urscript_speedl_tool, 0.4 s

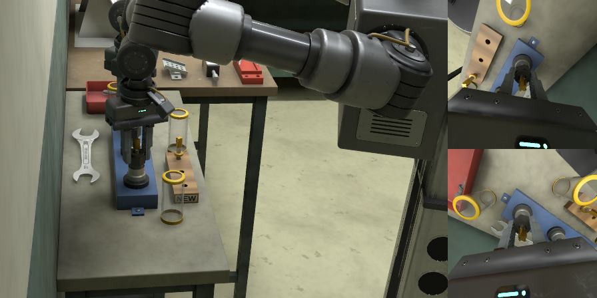R -163 688 1449, 0 100 0, 83 0 -56, 29. L -123 687 1212, 0 100 0, -87 0 -49, 29. Base. Camera 786, 3 48 88, 100 -7 0

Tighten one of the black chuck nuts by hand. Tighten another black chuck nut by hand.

speedl(in_tool([0.000, 0.001, 0.000, 0.00, 0.00, 2.08]), a=5) # right
rq_move(255) # right
speedl(in_tool([0.001, 0.001, 0.000, 0.01, 0.00, 2.09]), a=5) # left
rq_move(255) # left
set_base([0.000, 0.000, 0.000])
